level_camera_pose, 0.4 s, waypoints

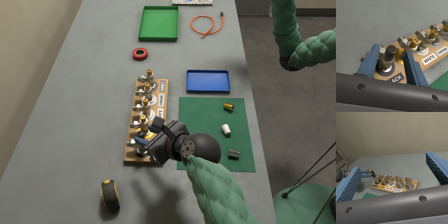R 157 378 868, -88 7 -47, -46 14 88, 110. L -77 632 439, -64 50 58, 67 0 74, 42. Camera 753, -2 77 63, 100 2 0
R539594467412507453454514588110 L481658360436550558567500574042

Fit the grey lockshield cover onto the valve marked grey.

L483655358436550558567500574042
